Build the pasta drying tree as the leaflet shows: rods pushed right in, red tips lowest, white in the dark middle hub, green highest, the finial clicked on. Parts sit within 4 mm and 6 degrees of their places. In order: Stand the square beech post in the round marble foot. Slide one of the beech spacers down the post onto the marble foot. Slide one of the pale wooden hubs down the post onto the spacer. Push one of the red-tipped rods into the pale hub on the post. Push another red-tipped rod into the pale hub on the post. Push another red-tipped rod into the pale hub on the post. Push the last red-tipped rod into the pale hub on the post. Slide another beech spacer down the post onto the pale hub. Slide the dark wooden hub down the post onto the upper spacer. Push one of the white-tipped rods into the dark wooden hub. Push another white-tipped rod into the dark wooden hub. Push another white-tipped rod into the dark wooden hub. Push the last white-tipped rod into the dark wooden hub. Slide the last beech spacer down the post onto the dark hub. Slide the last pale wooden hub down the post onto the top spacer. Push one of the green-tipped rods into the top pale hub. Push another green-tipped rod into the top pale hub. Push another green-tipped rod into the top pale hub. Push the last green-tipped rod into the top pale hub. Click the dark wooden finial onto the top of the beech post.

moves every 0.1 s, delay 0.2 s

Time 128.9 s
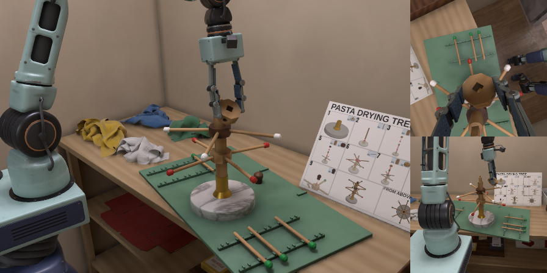C522 R506579509519595476424498435058e415495490

R493480537485474479500
R500487536488475478500
R503492534490476478500
R503498524493482483500
R501503511497489490500
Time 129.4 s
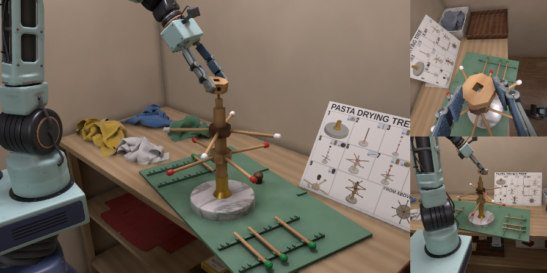C522 R504570527567569472462499407058e404492483

R501503503499494496500
R500501500500498499500
hold
hold
R501509499501500503500
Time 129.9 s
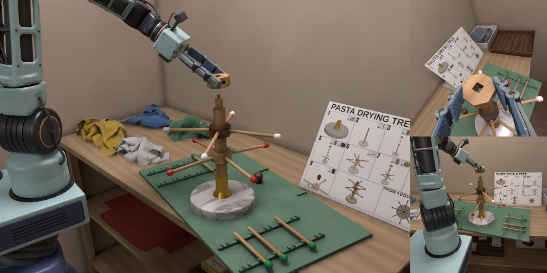C522 R504570530576562478472500404058e403492482

R501518498502500506500
R501520499502499505500
R500518500
R499516499
R500513500
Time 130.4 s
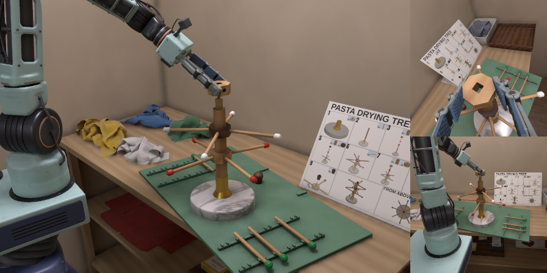C522 R504577530572566480473500404058e404492484

R500508500
hold
hold
hold
R499506500
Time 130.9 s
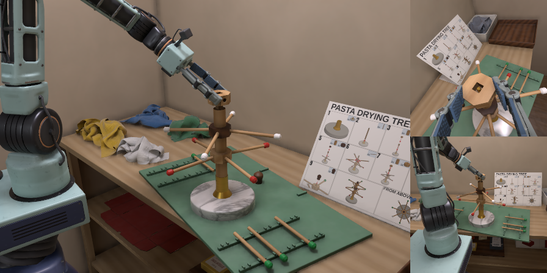C522 R504582530572567480473500404058e404492486

R498511500
R498512500
R499509500
R500505500
hold
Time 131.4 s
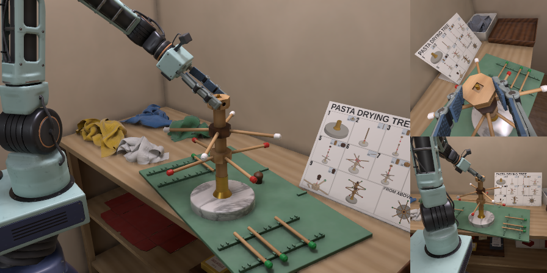C522 R504586530572566480473500404058e405493488

hold
R500502500500501500519
hold
R500501500500500501500
hold
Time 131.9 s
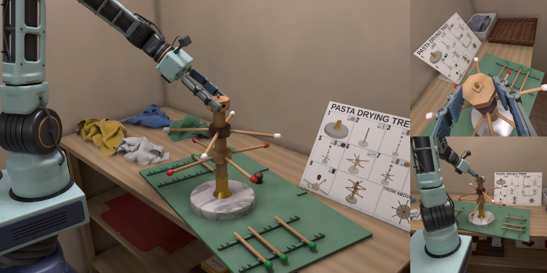C522 R504587530572566479472500404069e405493489

hold
hold
R496496501
R488488503
R482488506500503500500
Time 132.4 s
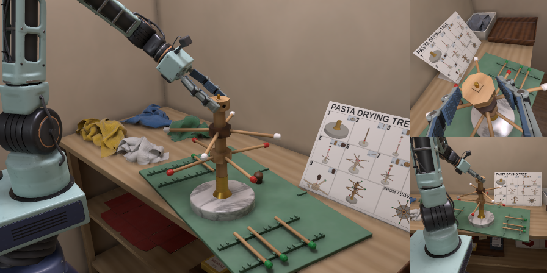C522 R503586530572567480473500404078e405493488

R481496510500508500500
R481508518502514504500
R479520526505520512500
R478531536509524518500
R481537544512525519500
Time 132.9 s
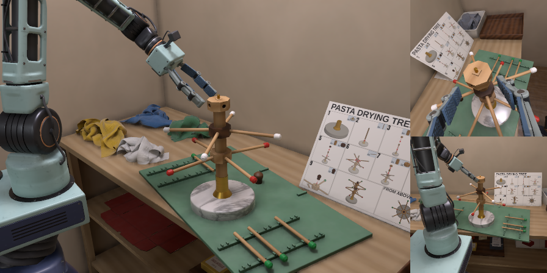C522 R492587538561573469454501411078e406495496

R485540549514524519460
R490541551516522517460
R496542551516520514460
R499542550516517512460
R503543548514513509469
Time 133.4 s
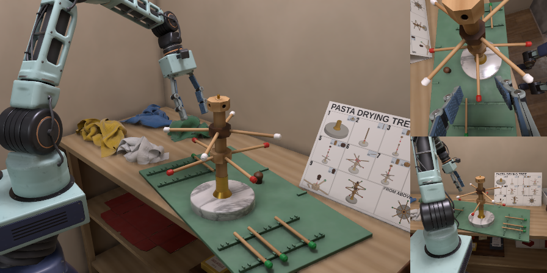C522 R485608564520594473420500439059e420509520

R505544547512509507500
R507547545509505504500
R508549541
R507551535
R506553528
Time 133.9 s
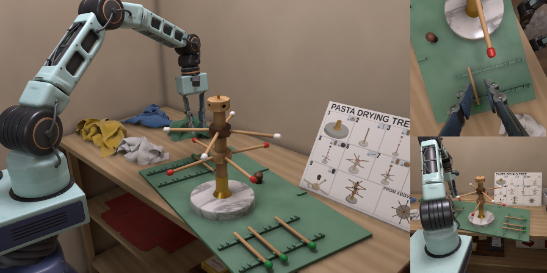C522 R488633589506599487412499452028e433530535

R505548519
R503537509
R502520503
R501507500
R500502500
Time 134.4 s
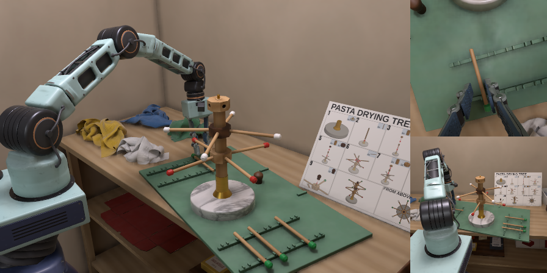C522 R489654598506599487412499452028e437547544

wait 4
R501500500
hold
hold
hold
R500507498
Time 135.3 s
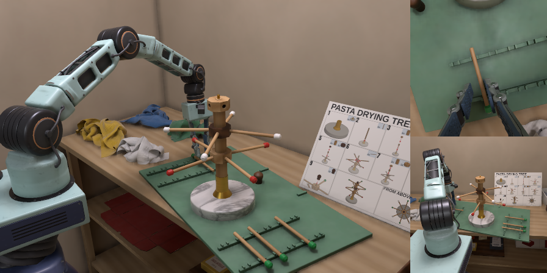C522 R490655598507599488412500452028e437547544

R499515497
R498519497
R499517499
R499514499
R500510500500500500472
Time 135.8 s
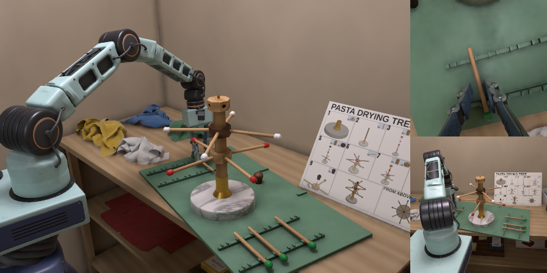C522 R489662597507599488412500452028e438550545

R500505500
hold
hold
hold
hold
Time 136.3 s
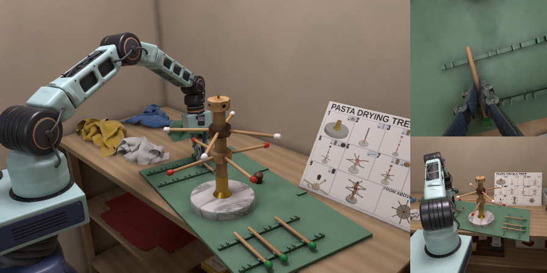C522 R489665597507599488412500452009e438551545

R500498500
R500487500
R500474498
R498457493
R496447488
